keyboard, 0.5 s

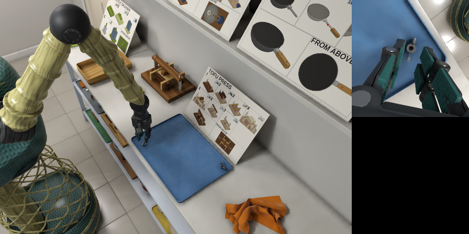R -164 1118 907, 0 100 0, -94 0 33, 26. Base. Camera 1187, 0 73 68, 100 1 0

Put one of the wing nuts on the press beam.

> a1 f1 s4 q1
